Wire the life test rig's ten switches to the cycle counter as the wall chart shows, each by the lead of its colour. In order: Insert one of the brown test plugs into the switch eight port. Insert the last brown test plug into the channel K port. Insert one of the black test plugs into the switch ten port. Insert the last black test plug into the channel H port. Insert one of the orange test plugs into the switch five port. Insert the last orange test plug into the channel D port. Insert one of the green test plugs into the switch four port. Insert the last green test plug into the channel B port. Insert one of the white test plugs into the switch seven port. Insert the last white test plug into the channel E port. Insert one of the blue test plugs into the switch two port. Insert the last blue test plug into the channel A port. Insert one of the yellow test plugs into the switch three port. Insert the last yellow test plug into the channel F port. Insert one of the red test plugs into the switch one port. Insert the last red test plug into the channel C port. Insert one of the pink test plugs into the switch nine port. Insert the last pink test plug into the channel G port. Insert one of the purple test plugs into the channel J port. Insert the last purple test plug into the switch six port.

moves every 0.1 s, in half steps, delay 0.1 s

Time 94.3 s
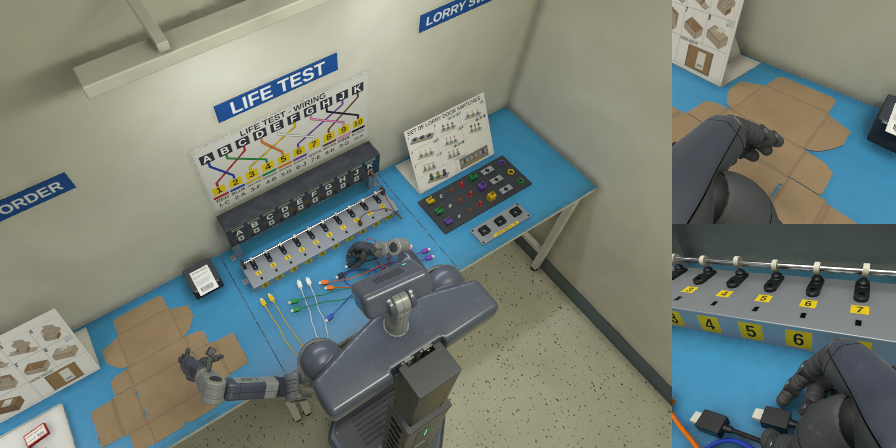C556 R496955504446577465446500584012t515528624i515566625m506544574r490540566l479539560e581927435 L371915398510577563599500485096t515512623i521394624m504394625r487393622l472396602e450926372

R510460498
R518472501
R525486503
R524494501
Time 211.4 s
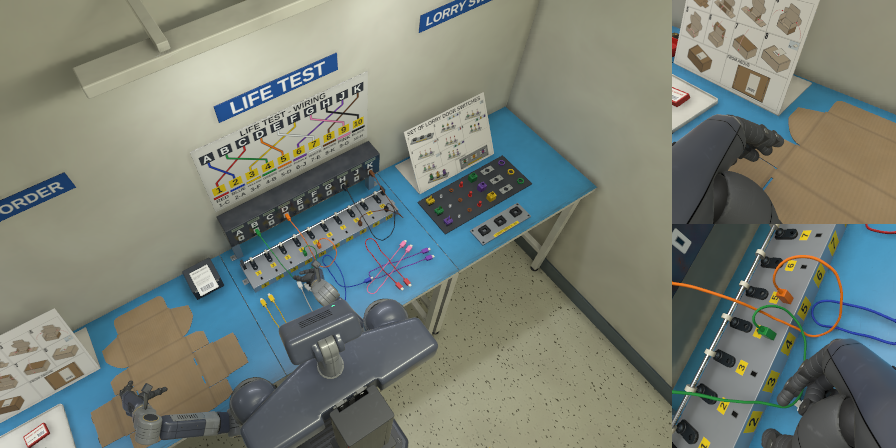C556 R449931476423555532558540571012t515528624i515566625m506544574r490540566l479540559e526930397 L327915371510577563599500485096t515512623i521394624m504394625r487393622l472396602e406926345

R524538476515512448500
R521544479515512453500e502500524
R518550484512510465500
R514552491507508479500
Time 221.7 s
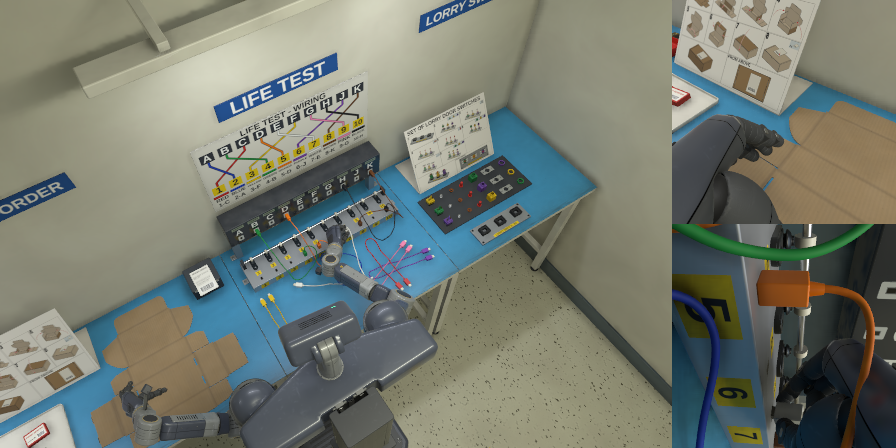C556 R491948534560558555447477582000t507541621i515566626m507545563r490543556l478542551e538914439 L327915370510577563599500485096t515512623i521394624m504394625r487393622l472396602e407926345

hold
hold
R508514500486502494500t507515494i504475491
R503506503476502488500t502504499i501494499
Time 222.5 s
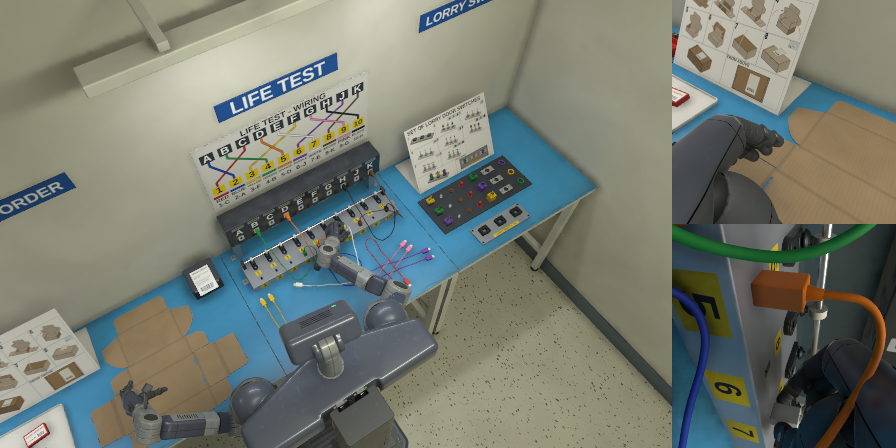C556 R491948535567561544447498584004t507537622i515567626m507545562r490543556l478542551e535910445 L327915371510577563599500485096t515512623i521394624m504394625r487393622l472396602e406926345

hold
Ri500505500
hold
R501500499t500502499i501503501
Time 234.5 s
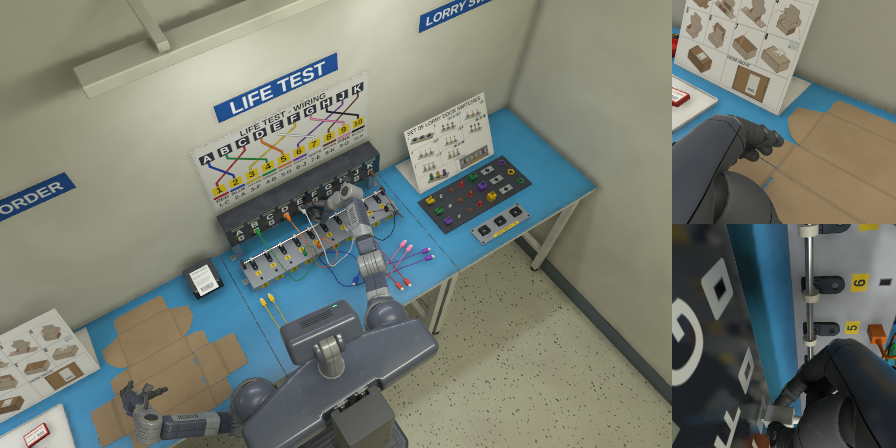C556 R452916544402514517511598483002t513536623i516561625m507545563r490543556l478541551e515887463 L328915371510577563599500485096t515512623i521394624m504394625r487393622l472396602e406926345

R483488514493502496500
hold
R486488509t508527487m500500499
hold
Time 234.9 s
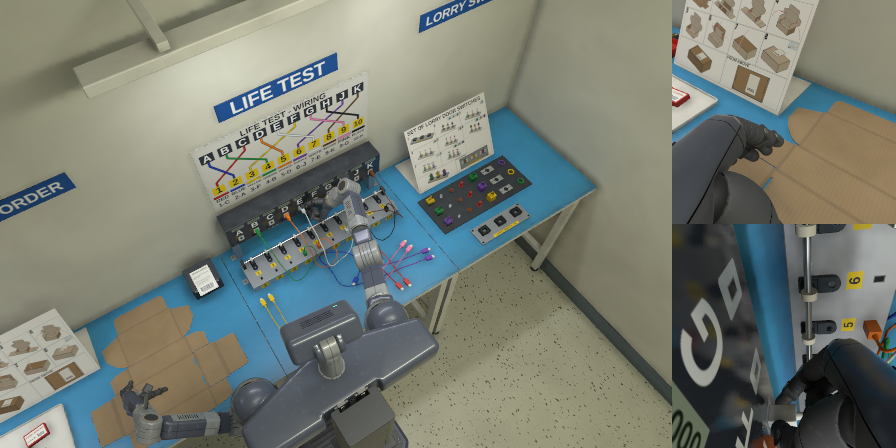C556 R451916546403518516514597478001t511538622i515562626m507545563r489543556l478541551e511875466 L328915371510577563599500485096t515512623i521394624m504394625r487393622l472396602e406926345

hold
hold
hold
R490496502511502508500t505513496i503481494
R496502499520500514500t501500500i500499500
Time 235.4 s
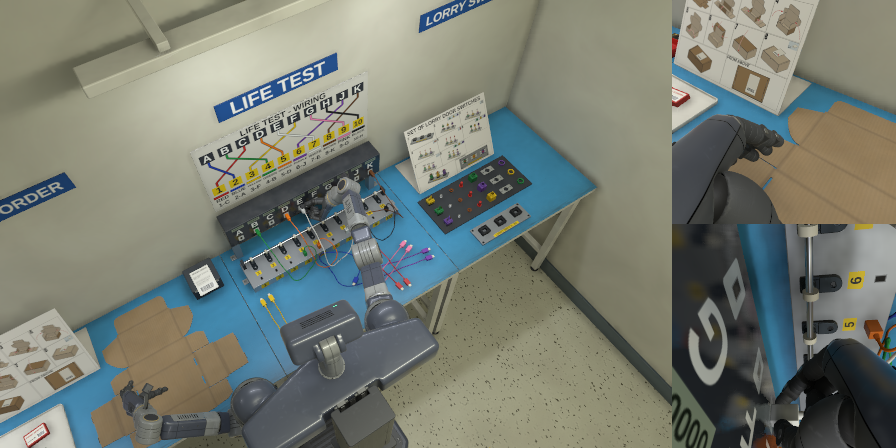C556 R451916546403518516514597478000t509539621i515563626m507545563r489543556l478541551e510873467 L328915371510577563599500485096t515512623i521394624m504394625r487393622l472396602e406926345

R500506494524500515500t500498500i500501500
R503508494521500513500t500498500i500503500
R504506493511500508500t500498500i500504500
Ri500503500
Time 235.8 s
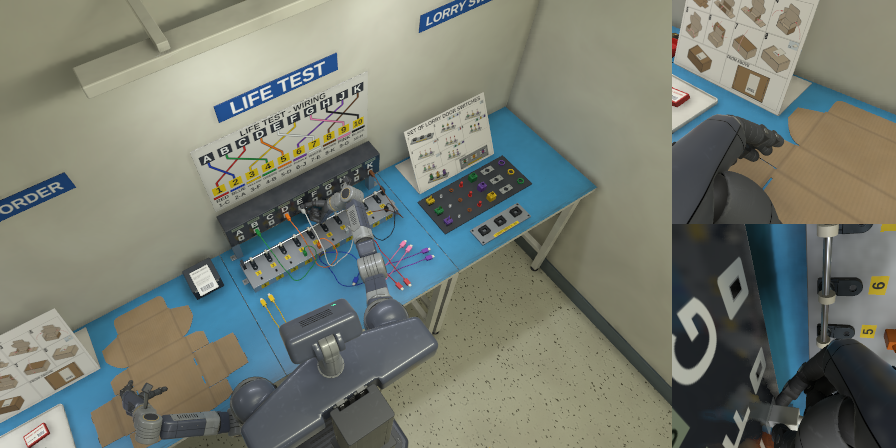C556 R451917546402505518504600494006t509534622i515565626m507545563r489543556l478541551e516892460 L327915371510577563599500485096t515512623i521394624m504394625r487393622l472396602e406926345

Rt500501499
hold
hold
hold
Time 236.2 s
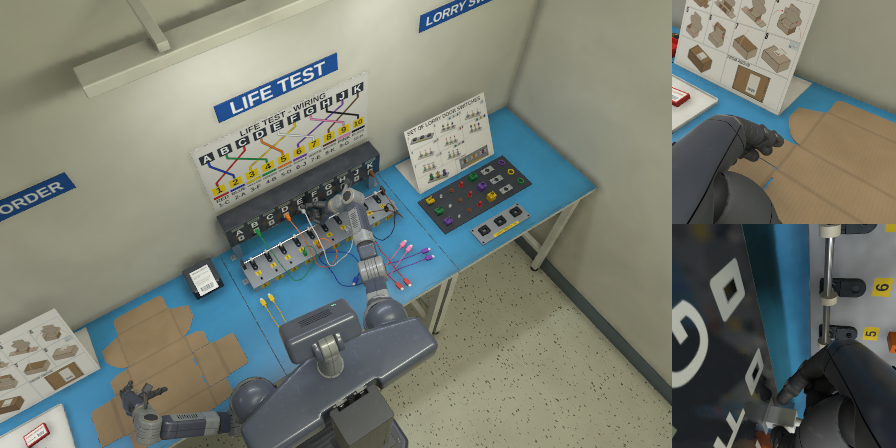C556 R451917545402504518503600495008t509533622i515567626m507545563r489543556l478541551e516892460 L327915371510577563599500485096t515512623i521394624m504394625r487393622l472396602e406926345

hold
Rt499503499
R503498497
hold
Rt500503499
hold
Rt500503499
Rt500503499
R510498496t500503498
R523498494
R538498490
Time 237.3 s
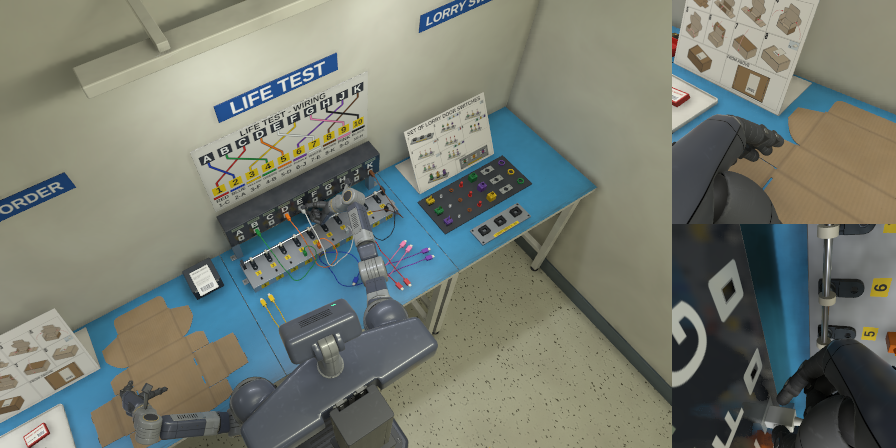C556 R452917545402504518503600495007t508534621i515567626m507545563r489543556l478541551e516893460 L327915371510577563599500485096t515512623i521394624m504394625r487393622l472396602e406926345

R552496475t501503499
R559492457507496501500t502498502m500499503r500499502l500499502
R563490436517486500500t504494503i500499499m500499506r500499504l500499503e548558454
R556492426525476500500t505493504m500500507r501497505l501497504
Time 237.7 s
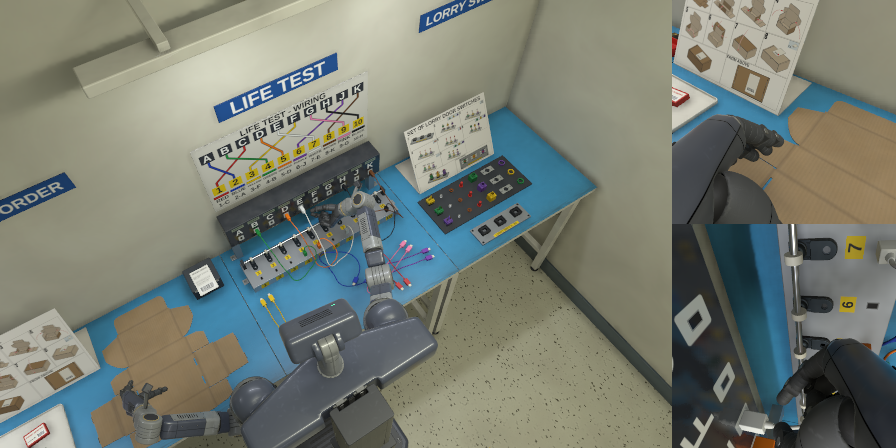C556 R462916540402504518504600497005t509536620i515568626m507544563r490542556l478541551e523901454 L328915371510577563599500485096t515512623i521394624m504394625r487393622l472396602e406926345

R542496432535468501500m500500507r500499506l501499505
R532500442541462501500t503497501i500499500r500500504
R528502449544460501500m500499504r500500504
R526504453544460501500t501499500m500500502r500500502l500500502
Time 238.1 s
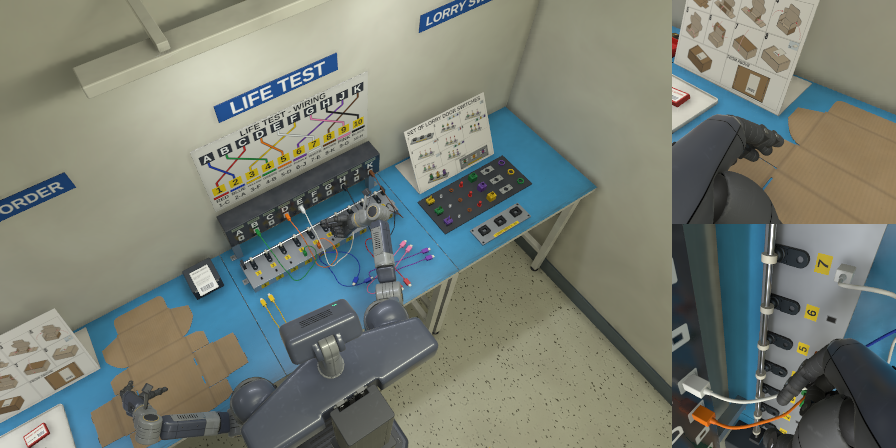C556 R472915524400503496502597522011t514529624i515567625m507544571r490541563l479539557e530911445 L328915371510577563599500485096t515512623i521394624m504394625r487393622l472396602e406926345

R529506459544462501500m500500502r500500502
R529508462542462500500l500500502
R529510464542462500500r500500501
R531512469544462501500
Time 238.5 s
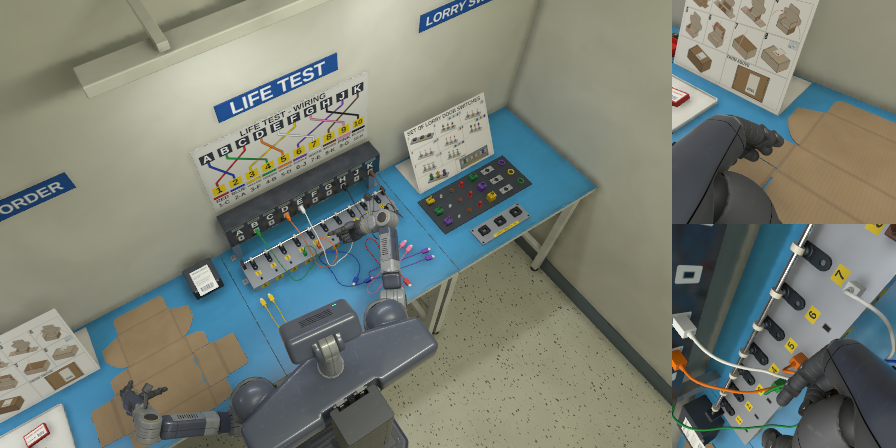C556 R478917514405509469491585552012t515528624i515566625m507543574r490541565l478539559e534914440 L328915371510577563599500485096t515512623i521394624m504394625r487393622l472396602e406926345

R531512471544462501500
R531512471542462500500
R531514471544462498500
R532516473544462498500
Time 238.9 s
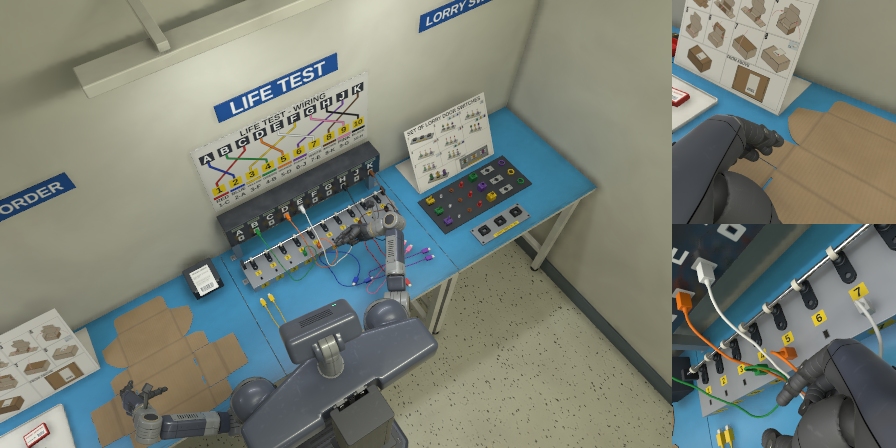C556 R486921506418523448472563572012t515528624i515566625m507543574r490540566l478539560e536915438 L328915371510577563599500485096t515512623i521394624m504394625r487393622l472396602e406926345

R534516471542462500500
R535516473544462501500
R535518470544462501500e520500491
R535522470542462500500
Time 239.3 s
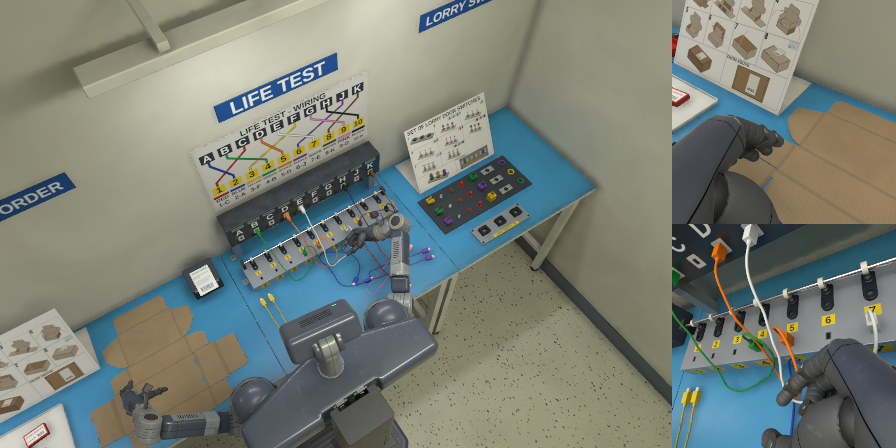C556 R494925500435543438451538578012t515528624i515566625m507543574r490540566l478539560e539915437 L328915371510577563599500485096t515512623i521394624m504394625r487393622l472396602e406926345

R536524469542462500500
R538532467542462500500
R536542466542462500500
R531552471537468500500
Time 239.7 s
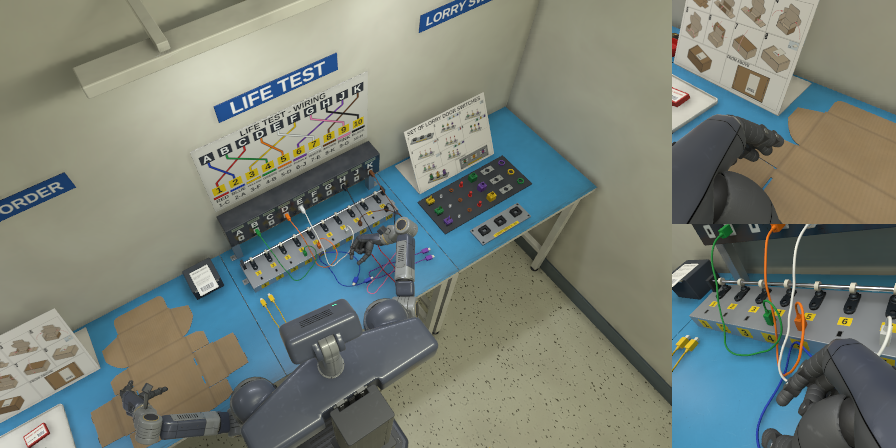C556 R502932493453564439429513569012t515528624i515566625m507543574r490540566l478539560e543916433 L328915371510577563599500485096t515512623i521394624m504394625r487393622l472396602e406926345

R520560483525478500500
R508556491514488500500
R503542497
R500524497
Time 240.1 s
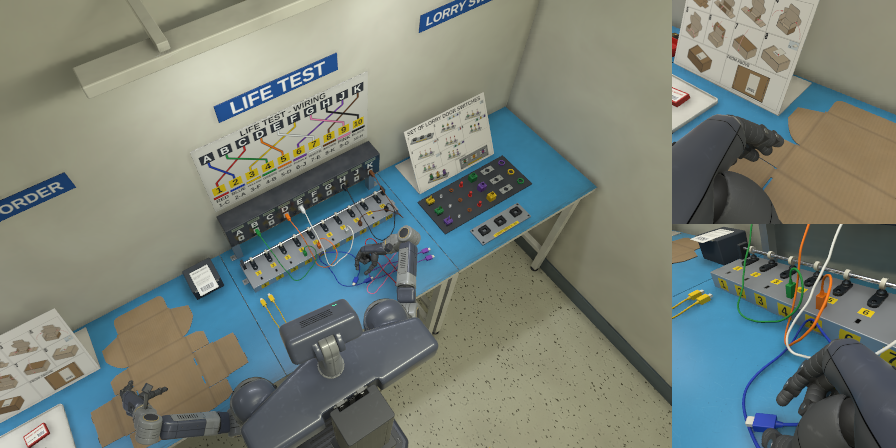C556 R507945489464576446418501557012t515528624i515566625m507543574r490540566l478539560e543919429 L328915371510577563599500485096t515512623i521394624m504394625r487393622l472396602e406926345

R500510497
hold
hold
hold
R500498500
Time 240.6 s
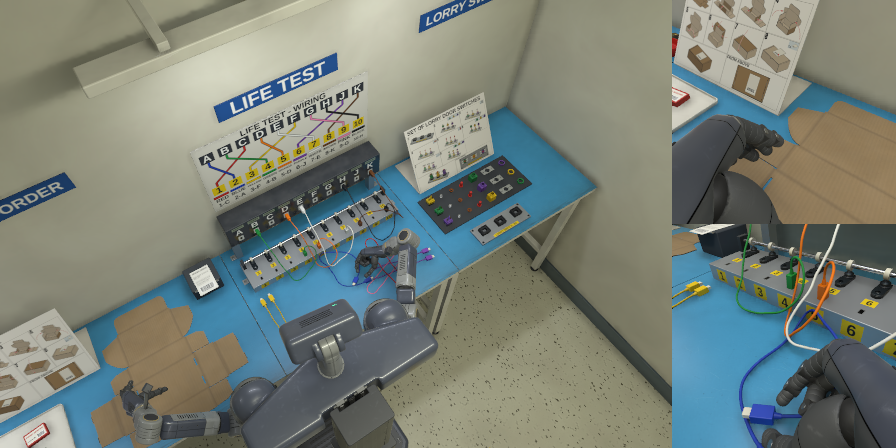C556 R507949489464576447417500556012t515528624i515566625m507543574r490540566l478539560e543919429 L328915371510577563599500485096t515512623i521394624m504394625r487393622l472396602e406926345

R493500496501494501500
R479504490501484501500
R469512486500480500500
R470520488500484500500
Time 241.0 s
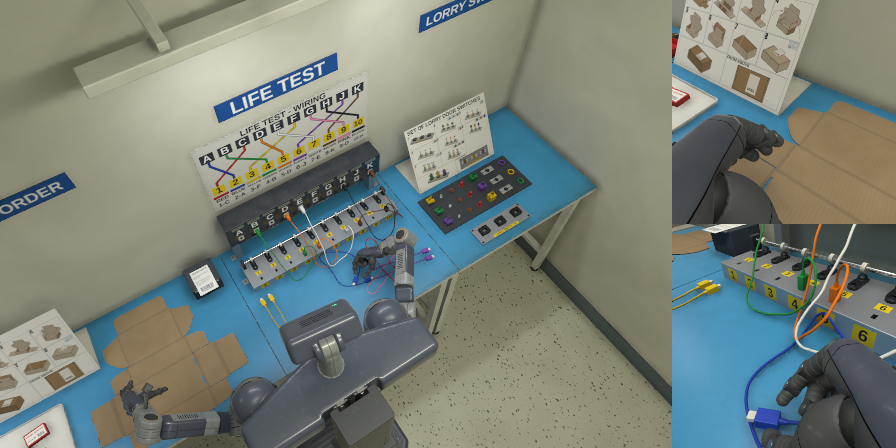C556 R503950488469576444412500548012t515528624i515566625m507543574r490540566l478539560e541918430 L328915371510577563599500485096t515512623i521394624m504394625r487393622l472396602e406926345

R480524492500490500500
R491522494
R500518497
R503514497
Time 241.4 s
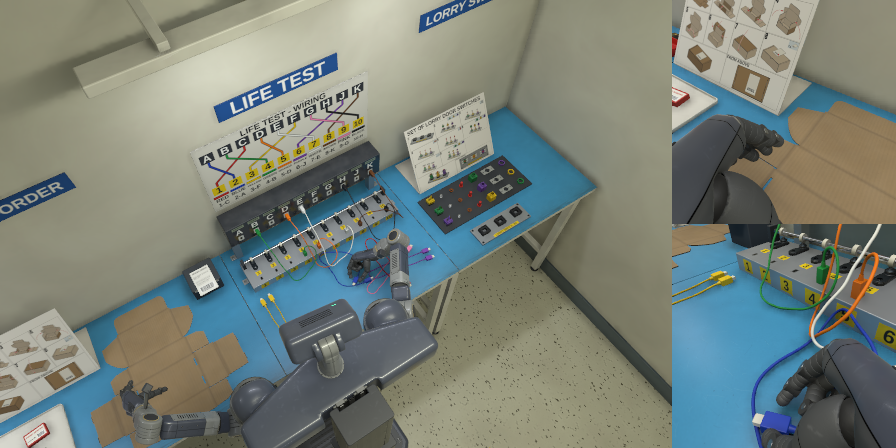C556 R500955487472576442410500544012t515528624i515566625m507543574r490540566l478539560e540918431 L327915371510577563599500485096t515512623i521394624m504394625r487393622l472396602e406926345

R501510499
hold
hold
hold
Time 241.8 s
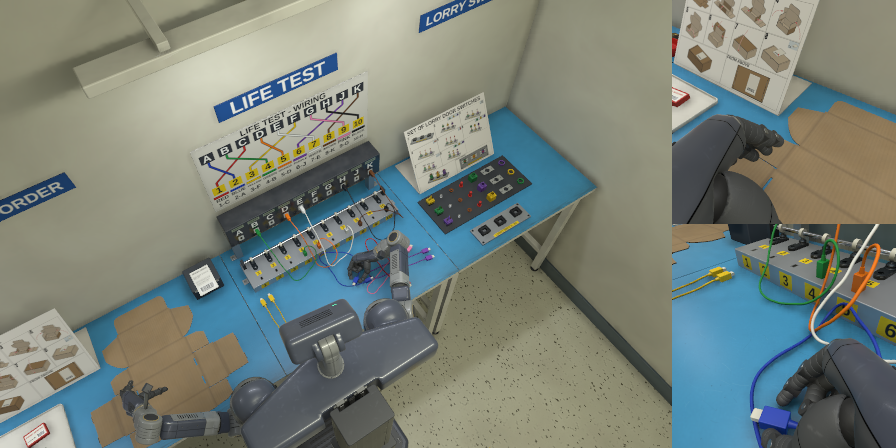C556 R500957487471576442410500544012t515528624i515566625m507543574r490540566l478539560e540918431 L328915371510577563599500485096t515512623i521394624m504394625r487393622l472396602e406926345

hold
Rt500500501
R499498499
hold
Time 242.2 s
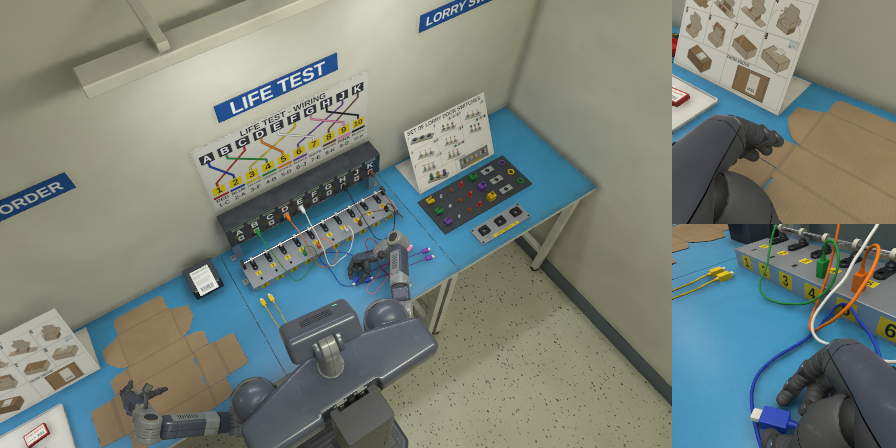C556 R500957487471576442410500544012t515528625i515566625m507543574r490540566l478539560e540918431 L328915371510577563599500485096t515512623i521394624m504394625r487393622l472396602e406926345

hold
R501500499
hold
Rt499506499i500496500
Rt499507499
Ri500495500
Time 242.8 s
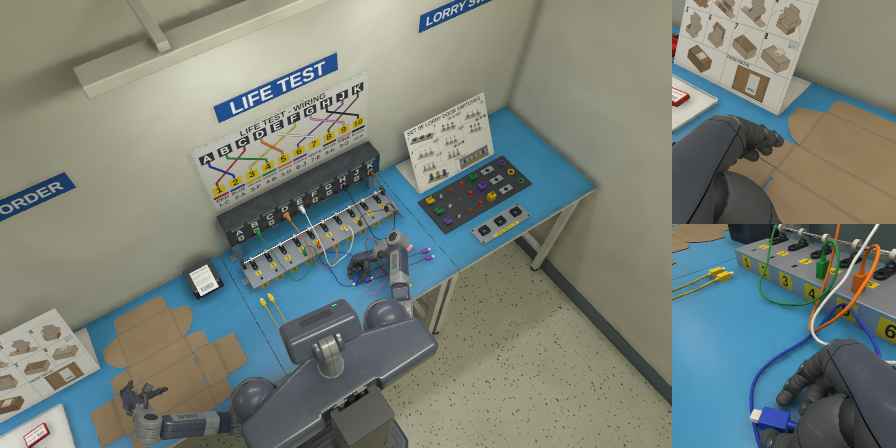C556 R500957487471576442410500544011t515528625i515566625m507543574r490540566l478539560e540918431 L328915371510577563599500485096t515512623i521394624m504394625r487393622l472396602e406926345

Rt500505500i501495500
Rt500502499i500497499
Rt501510497i502490497m500500498r500500498l501500498
Rt501517494i502483494m500500497r500500497
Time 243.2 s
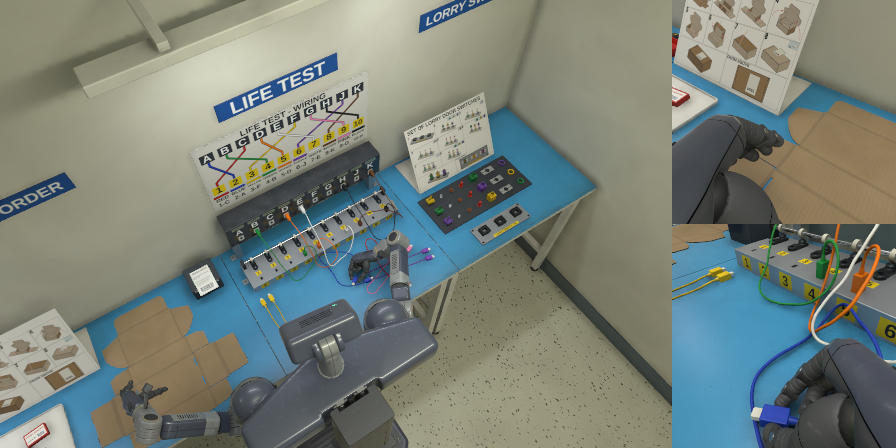C556 R500957487471576442410500544005t515533625i516562626m507543574r490540566l478539560e540918431 L328915371510577563599500485096t515512623i521394624m504394625r487393622l472396602e406926345

Rt501514496i502487496l501500497
Rt500509498i501492498m500500497r500500497
Rm500500497r500500497l501500498
Rm500500497l501500498
Rm500500497r500500497l500500498
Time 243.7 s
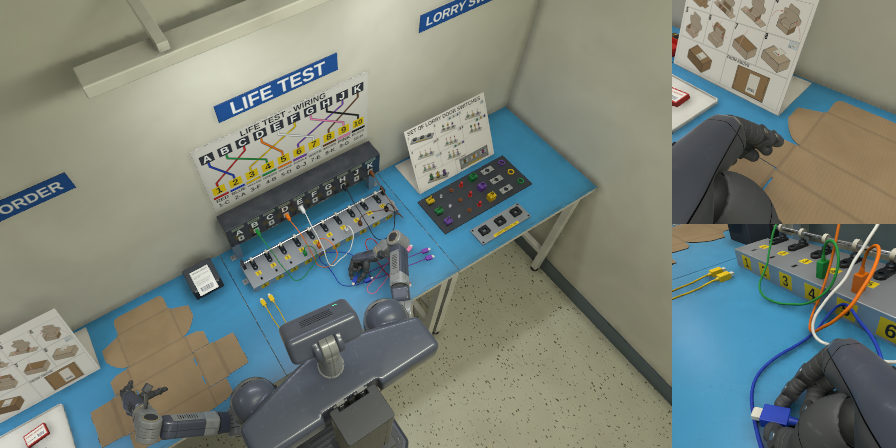C556 R500957487471576442410500544004t515534624i515561626m507544569r490540561l479539556e540918431 L328915371510577563599500485096t515512623i521394624m504394625r487393622l472396602e406926345

hold
R501496499m500500497r500501497l500500498
R501486499
R500472497
R497452497m500501498r500501499l500501499
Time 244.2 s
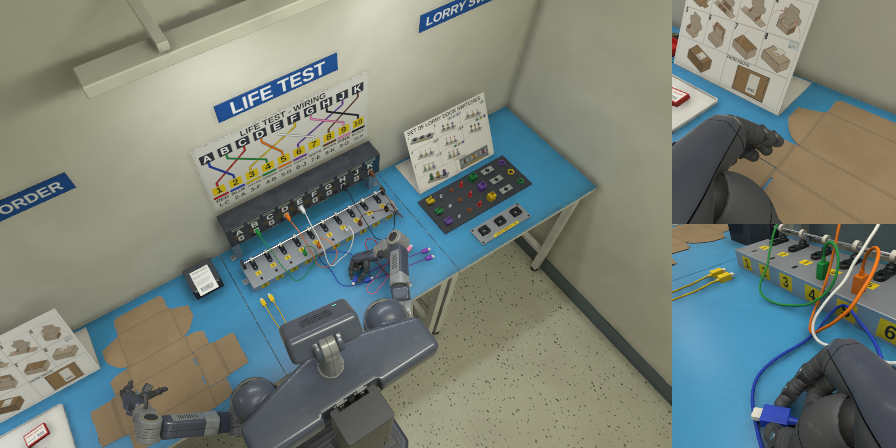C556 R500955487472576442410500544004t515534625i515561626m507544566r490541558l479539553e540918431 L328915371510577563599500485096t515512623i521394624m504394625r487393622l472396602e406926345

R494436494503502500500e507500499
R483416486508508497500e504508484
R470404476517516494500
R452406472525522491500t502510497i502490497r499501499l500501499
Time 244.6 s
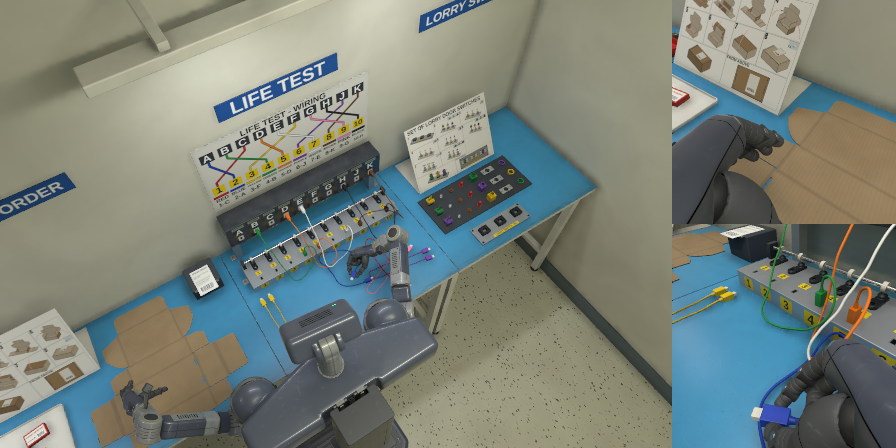C556 R498942486471579446412500547004t515534625i515561626m507545564r490542557l478540552e541919429 L328915371510577563599500485096t515512623i521394624m504394625r487393622l472396602e406926345

R433418468532526490500t502512496i502488496m499500499
R416440468538528487500t501514496i502486496
R404458470544528484500t501512496i502488496r500501499l500501499
R398472473545526483500t501510497i502490497
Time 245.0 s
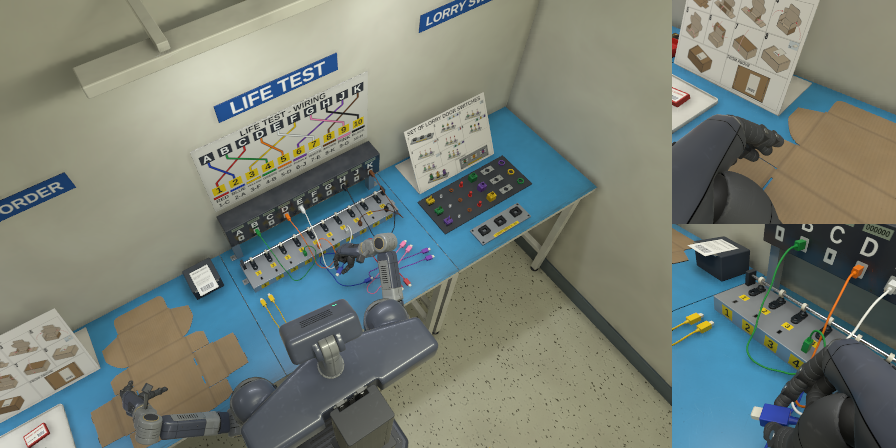C556 R481924480472593477424493564004t515534624i515561626m506545563r490543557l478541551e533926417 L328915371510577563599500485096t515512623i521394624m504394625r487393622l472396602e406926345

R399482474546522481500t501509497i501491497
R398488476546518475500t501511497i501489497
R397494477544516470500t501513496i501487496
R395498481541514464500t501515495i502486495e460476575
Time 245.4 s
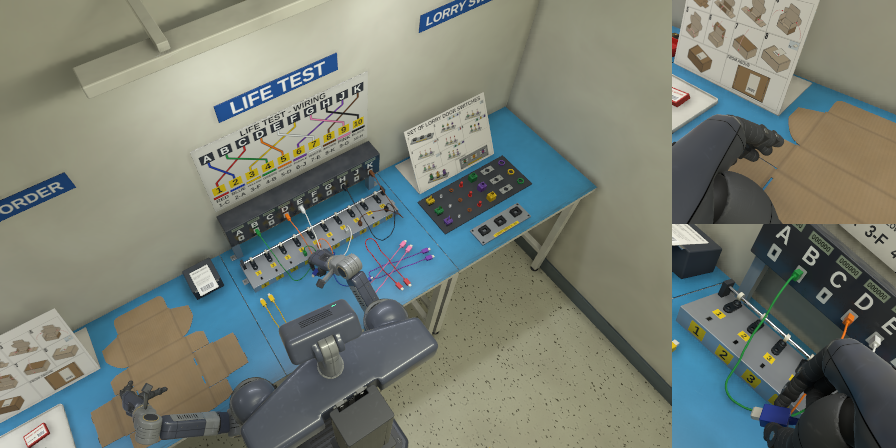C556 R461921476485598510432483571004t515534624i515561625m506545563r490543556l478542551e528927415 L327915371510577563599500485096t515512623i521394624m504394625r487393622l472396602e406926345

R394500486536512460500t502517494i503484494
R392504493532514456500t501511497i502489497
R392508498526516453500t501510497i501491497
R404512507519516457500
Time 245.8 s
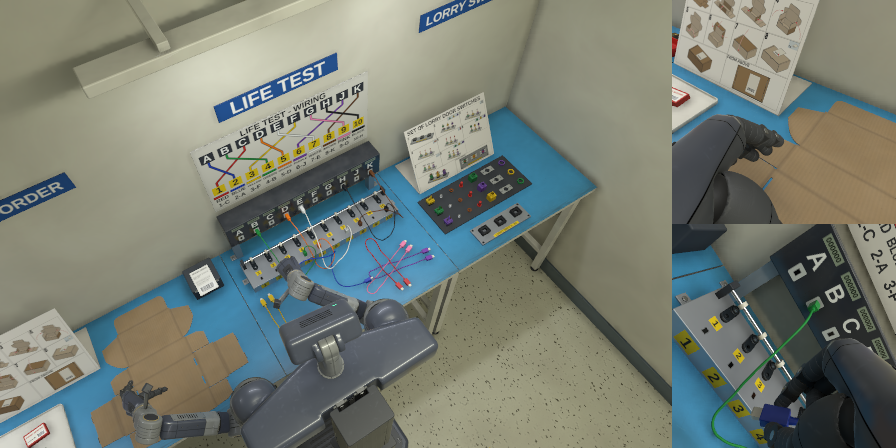C556 R438921475518591536434484573004t515534624i516560625m506545563r490543556l478542551e513919434 L327915371510577563599500485096t515512623i521394624m504394625r487393622l472396602e406926345

R415516515517514463500t501511497i501489497
R431524525512514467500t501514496i502486496
R449532532508514474500t502516495i503485495
R462540539505512477500t502517494i503483494
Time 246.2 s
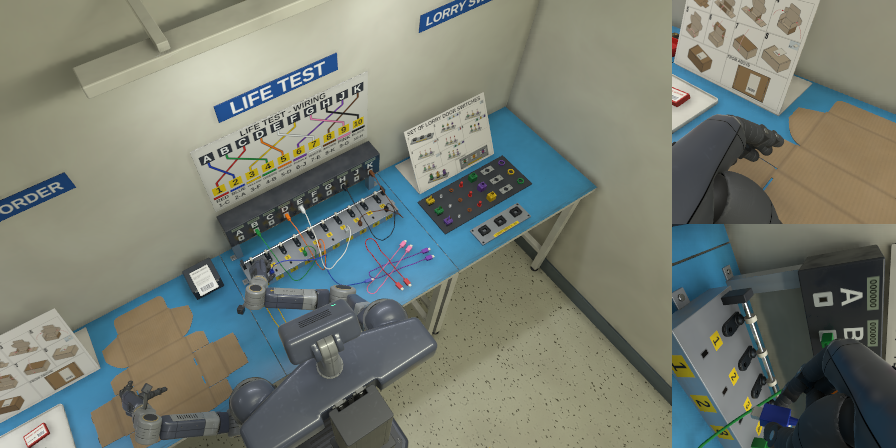C556 R419924479549575543440494580004t515534624i515561626m506545563r490543556l478542551e486904440 L327915371510577563599500485096t515512623i521394624m504394625r487393622l472396602e406926345

R469546540504510479500t502518494i503482493
R486558537505508483500
R505568532504506487500
R523550528
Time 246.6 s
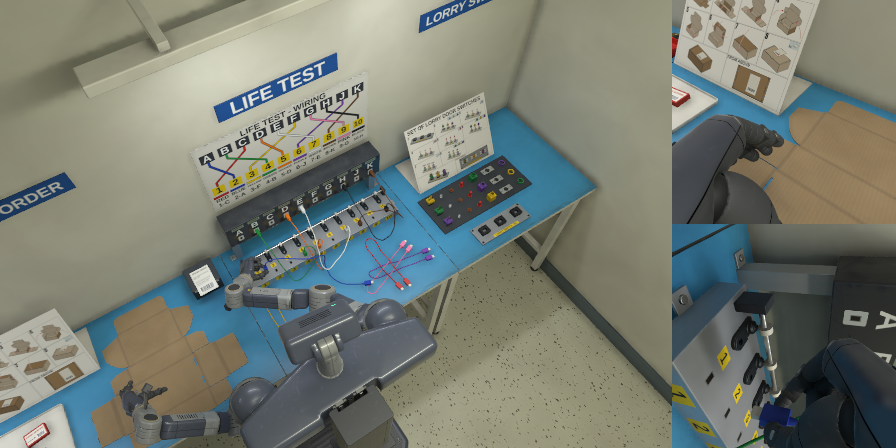C556 R413933487565564541447499585003t515534624i515560626m506545563r490543556l478542551e471894435 L327915371510577563599500485096t515512623i521394624m504394625r487393622l472396602e406926345

R536522524
R534508519t501515495i502486495
R526504514t501510497i502491497
R514502506t501509498i501492498
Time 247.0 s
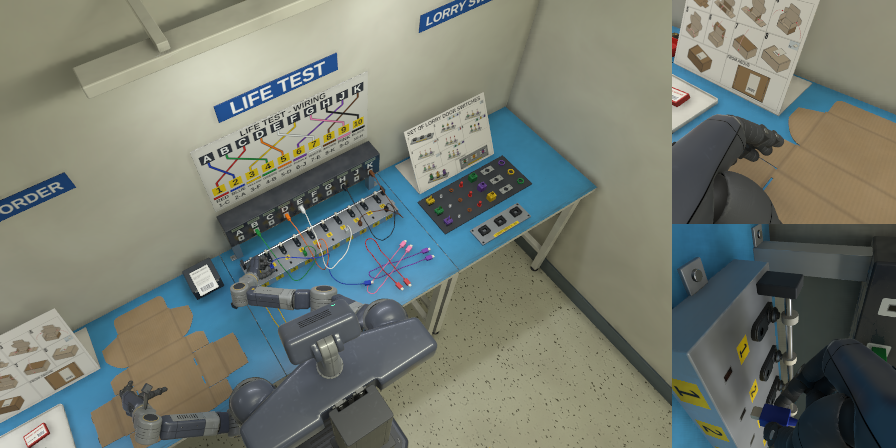C556 R418940492567562541448500586004t515534624i515560625m506545563r490543556l478542551e474897436 L327915371510577563599500485096t515512623i521394624m504394625r487393622l472396602e406926345

hold
Rl501499501
Rr500500501
hold
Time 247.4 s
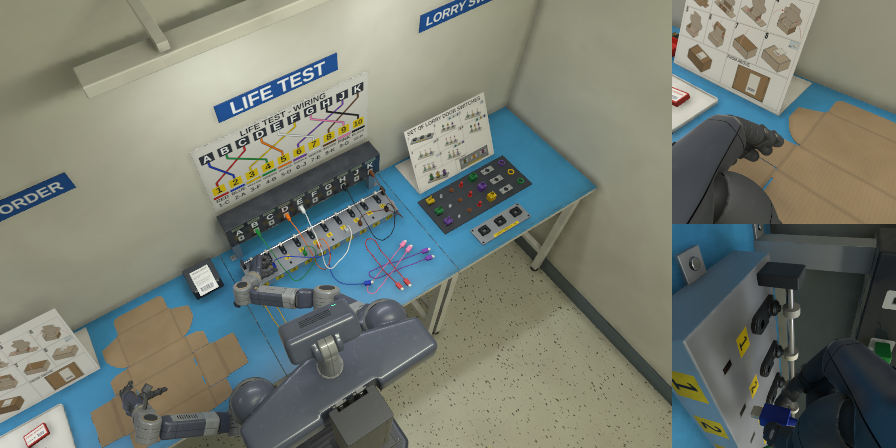C556 R419940493567562541448500585004t515534625i515561626m506545563r490543556l478542551e476898437 L327915371510577563599500485096t515512623i521394624m504394625r487393622l472396602e406926345

hold
R504498499
R506498500
hold
hold
